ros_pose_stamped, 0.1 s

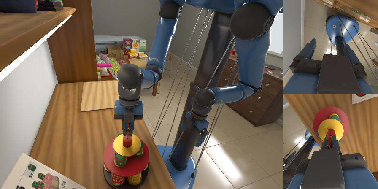R 475 165 240, 3 6 -100, 93 -37 0, 13. L 165 216 131, 0 0 -100, 0 -100 0, 94. Base. Camera 629 516 645, -42 -74 -53, -89 45 8
right_pose: {position: {x: 0.4749, y: 0.1648, z: 0.2401}, orientation: {x: -0.828, y: -0.559, z: -0.027, w: 0.016}}
right_gripper: {position: 0.0127}
left_pose: {position: {x: 0.1654, y: 0.2160, z: 0.1307}, orientation: {x: 1.000, y: 0.001, z: 0.000, w: 0.000}}
left_gripper: {position: 0.0940}
base: {forward: 0.0000, left: 0.0000, turn_left: 0.000}

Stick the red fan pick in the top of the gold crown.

right_pose: {position: {x: 0.4757, y: 0.1652, z: 0.2349}, orientation: {x: -0.829, y: -0.559, z: -0.022, w: 0.015}}
right_gripper: {position: 0.0000}
left_pose: {position: {x: 0.1655, y: 0.2159, z: 0.1310}, orientation: {x: 1.000, y: 0.001, z: 0.000, w: 0.000}}
base: {forward: 0.0001, left: 0.0001, turn_left: 0.000}
